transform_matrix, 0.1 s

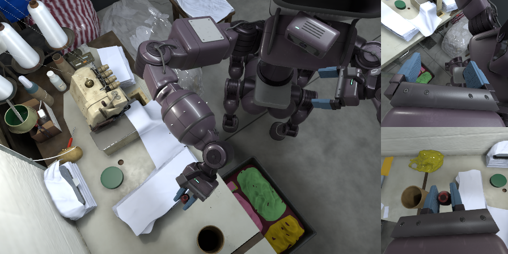R 854 -324 330, 70 -43 -57, -53 -85 0, 25. L 469 20 409, -15 -82 -55, -99 14 6, 94. Camera 957 -271 1156, -37 -8 -93, -18 98 -2
right matrix: 0.482 -0.526 0.700 0.854 -0.302 -0.850 -0.431 -0.324 0.823 -0.004 -0.569 0.330; gripper: 0.025
left matrix: -0.031 -0.988 -0.152 0.469 -0.552 0.144 -0.821 0.020 0.833 0.058 -0.550 0.409; gripper: 0.094

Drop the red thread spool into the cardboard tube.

right matrix: 0.524 -0.382 0.761 0.881 -0.220 -0.924 -0.313 -0.279 0.823 -0.004 -0.568 0.331; gripper: 0.019
left matrix: -0.029 -0.988 -0.153 0.470 -0.552 0.144 -0.821 0.020 0.833 0.061 -0.550 0.407
